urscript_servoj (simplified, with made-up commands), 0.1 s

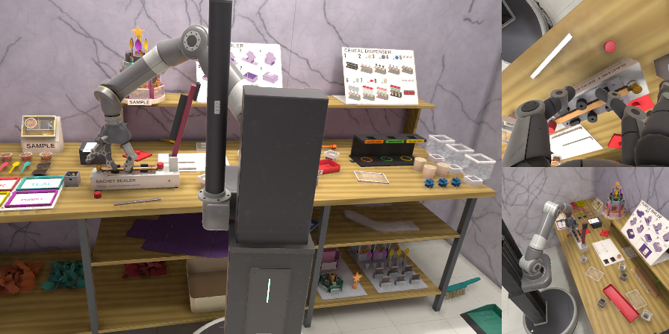R joints -44 45 23 85 -41 66 -8, 391 521 113, 3 -6 -100, 44 90 -4, 36, tips 0 -31 175, 30 124 157, 0 28 178, -30 124 157. Torso joints 734. Base. Camera -1008 149 739, 91 -8 -40, -6 -100 7
servoj([-0.7598, 0.7793, 0.3998, 1.4881, -0.7177, 1.1581, -0.1357])
rq_move(195)
set_thumb([0.000, -0.031, 0.175])
set_index([0.030, 0.124, 0.157])
set_middle([0.000, 0.028, 0.178])
set_ring([-0.030, 0.124, 0.157])
set_torso([0.734])
set_base([0.000, 0.000, 0.0000])

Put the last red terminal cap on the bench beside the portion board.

servoj([-0.7650, 0.7051, 0.3054, 1.5239, -0.7002, 1.2328, 0.0842])
rq_move(194)
set_middle([0.000, 0.029, 0.178])
set_base([0.000, 0.000, 0.0003])
